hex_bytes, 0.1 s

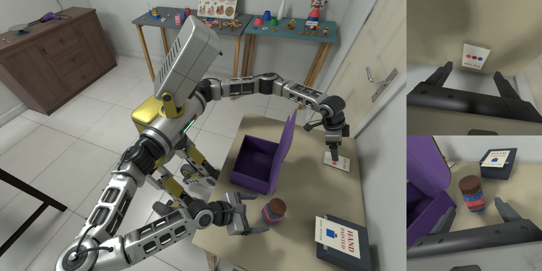R 150 620 194, 87 47 15, 17 0 -99, 90. L 510 626 442, 41 88 -23, 48 0 88, 95. Base. Camera 1502, -3 76 65, 100 5 0

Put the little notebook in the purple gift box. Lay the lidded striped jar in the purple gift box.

7FD7FC8327F38008072E980280083180080080022E800800800
